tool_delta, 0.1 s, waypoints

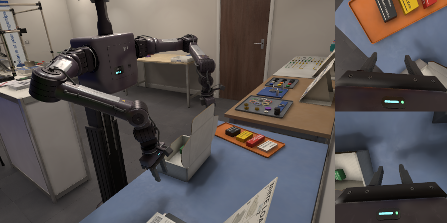R -66 559 725, 19 97 12, -55 21 -81, 40. L 206 516 1162, 14 99 4, 12 3 -99, 71. Base. Camera 675, -3 38 93, 100 7 0

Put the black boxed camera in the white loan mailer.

R500501500 L531492511501501489500 B500500500
